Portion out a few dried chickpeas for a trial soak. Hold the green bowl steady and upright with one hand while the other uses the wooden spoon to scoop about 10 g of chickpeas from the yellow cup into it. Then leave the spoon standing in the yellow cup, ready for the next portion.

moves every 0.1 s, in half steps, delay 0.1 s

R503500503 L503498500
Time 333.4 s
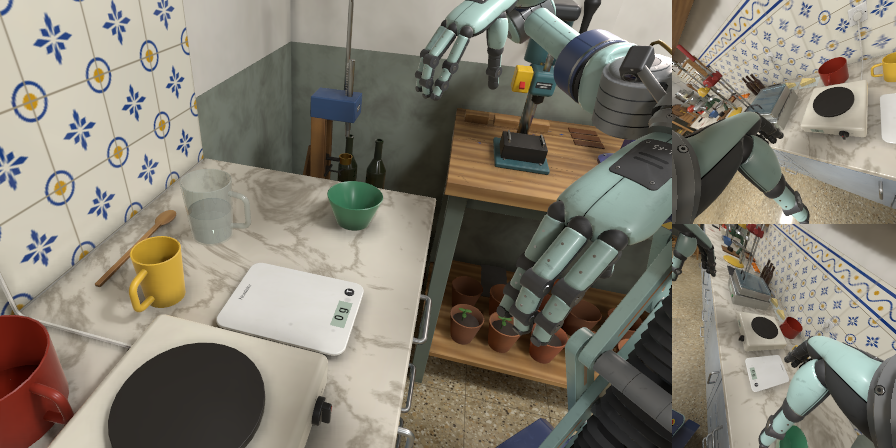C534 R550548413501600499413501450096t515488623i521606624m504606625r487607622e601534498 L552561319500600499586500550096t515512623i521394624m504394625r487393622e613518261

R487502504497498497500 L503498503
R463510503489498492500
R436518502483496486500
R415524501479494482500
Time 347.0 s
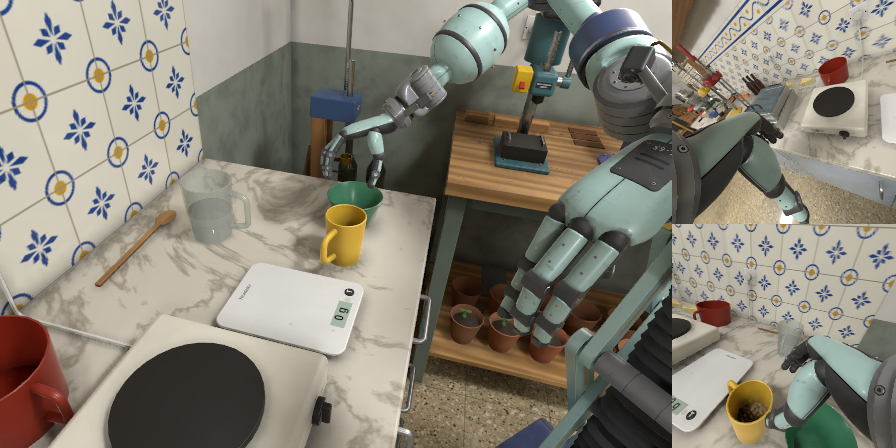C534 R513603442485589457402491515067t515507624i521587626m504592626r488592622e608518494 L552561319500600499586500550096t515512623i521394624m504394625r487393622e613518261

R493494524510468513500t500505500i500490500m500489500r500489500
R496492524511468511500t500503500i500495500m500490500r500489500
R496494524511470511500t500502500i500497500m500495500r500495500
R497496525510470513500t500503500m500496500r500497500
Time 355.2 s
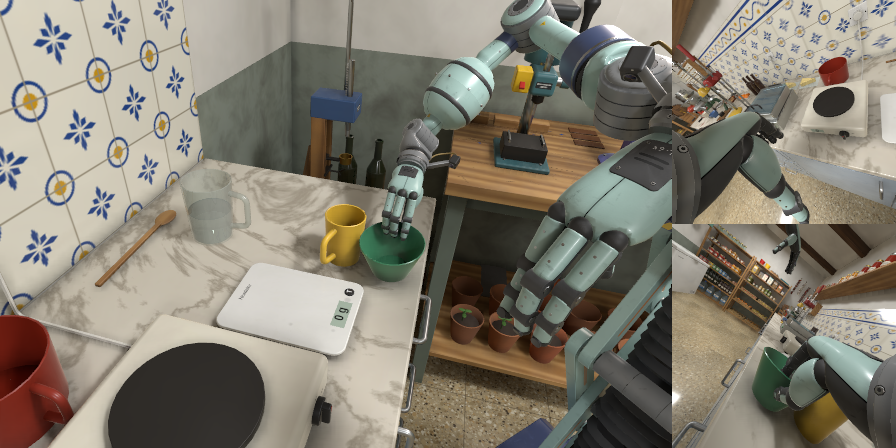C534 R539626429486590458470456416000t516538624i522552625m504552625r488557621e606539499 L552561319500600499586500550096t515512623i521394624m504394625r487393622e613518261

Rt500499500i500501500m500501500r500501500
Rr500502500
Ri501501500m500501500
Rt500500499i501502500m500502500r500502500
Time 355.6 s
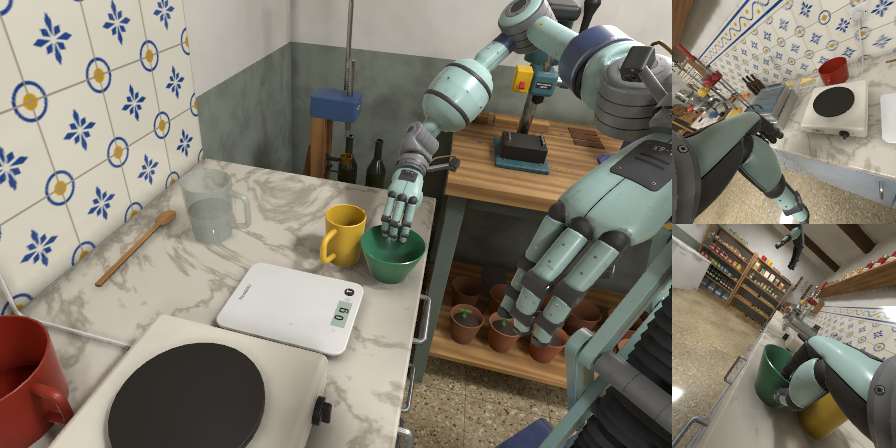C534 R539628429486590460470457415002t516536624i522553625m504553625r488559621e605539499 L552561319500600499586500550096t515512623i521394624m504394625r487393622e613518261

Rt500498499i500504500m500504500r500504501
Rt500494500i500509500m500509500r500507501
R503500503t499489500i499511500m500511500r500509500
R503500503t499488500i499512500m500512500r500511500
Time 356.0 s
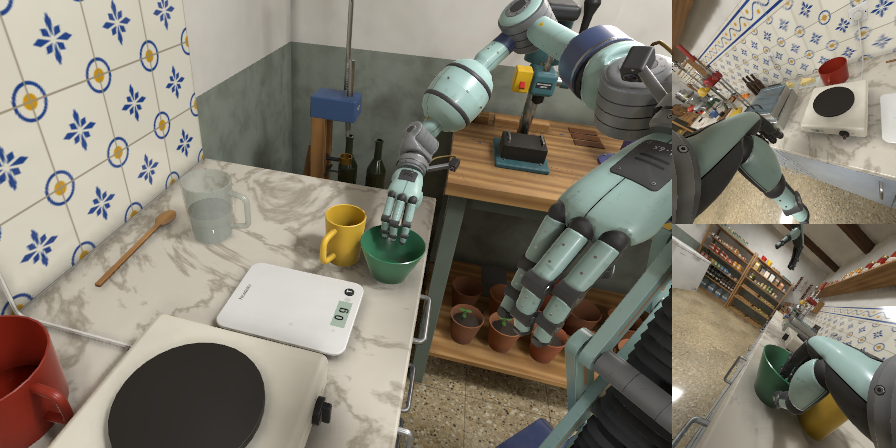C534 R539628429486590460470457415012t516532624i522559625m504559625r488565622e605539499 L552561319500600499586500550096t515512623i521394624m504394625r487393622e613518261

Rt499489500i499512500m500512500r500511500
Rt500492500i499509500m500509500r500508500
Rt500496500r500504500
Rt500500501r499500500
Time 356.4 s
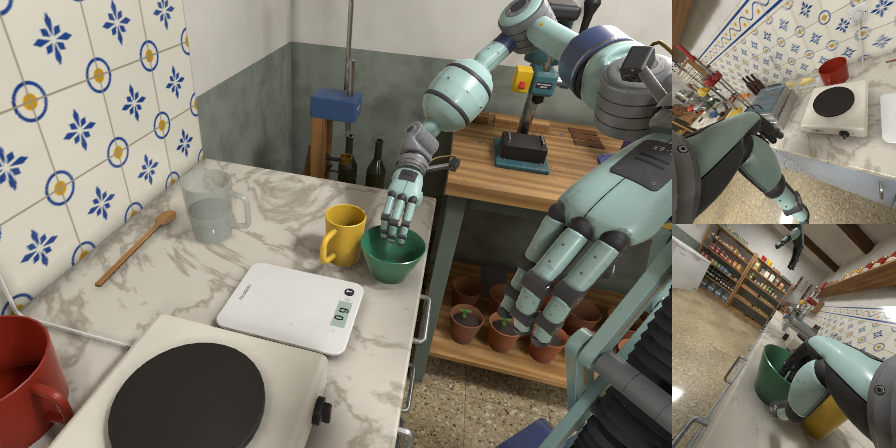C534 R539628429486590460470457415039t515519624i521573625m504573625r488577622e605539499 L552561319500600499586500550096t515512623i521394624m504394625r487393622e613518261

Rr500498500
hold
Rm500500501
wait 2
R504482507
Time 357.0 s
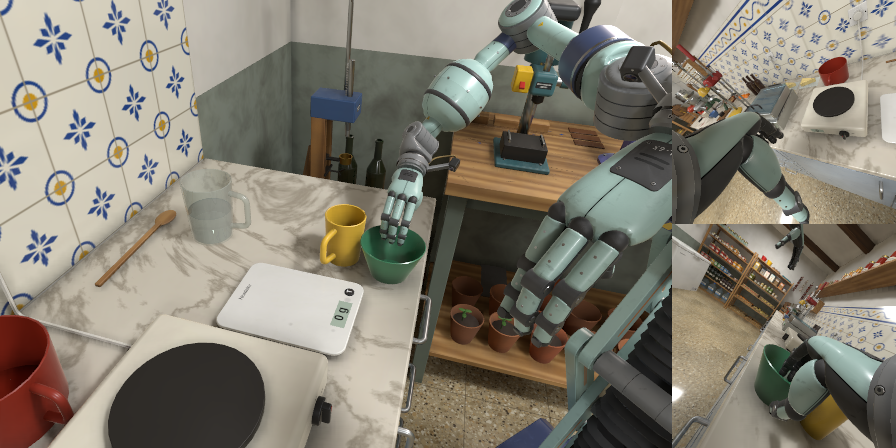C534 R539628429486590460470457415039t515520625i521574625m504574625r488575622e605539499 L552561319500600499586500550096t515512623i521394624m504394625r487393622e613518261

R507462513
R510446518
R509436523
R499436516500504500500
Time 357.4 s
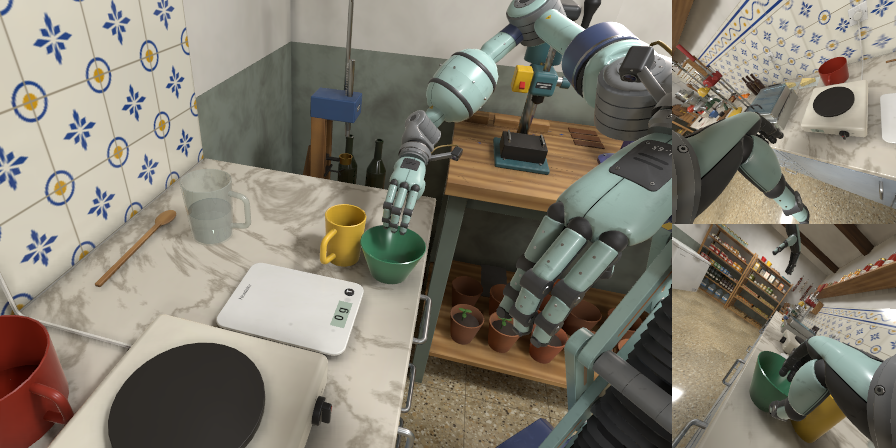C534 R540621431486590460470457415039t515520625i521574625m504574626r488575622e609534499 L552561319500600499586500550096t515512623i521394624m504394625r487393622e613518261

R482442507501508501500e500482497
R456454493501516504500
R431462479500524508500
R415470470502528510500
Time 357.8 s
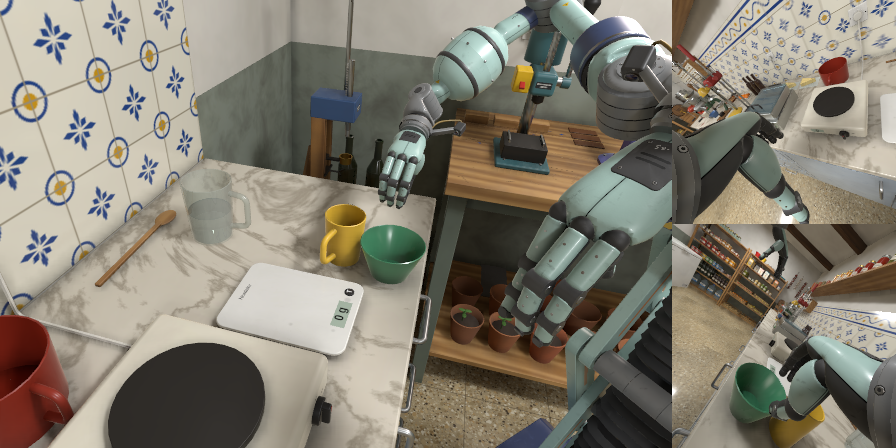C534 R535608432482591462464458417039t515520625i521574625m504574626r488575622e614528498 L552561319500600499586500550096t515512623i521394624m504394625r487393622e613518261

R408470466503532511500
R408472466503532511500
R408474466503532508500
R409480467501532507500
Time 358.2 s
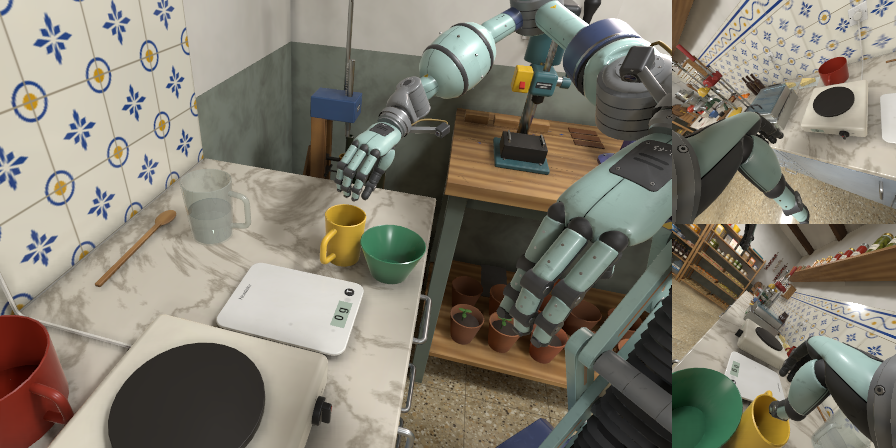C534 R514602425467589469450456426039t515520625i521574625m504574626r488575622e605531498 L552561319500600499586500550096t515512623i521394624m504394625r487393622e613518261

R412486470501534507500
R413494474503534506500
R415502475501532501500
R415510478501532499500
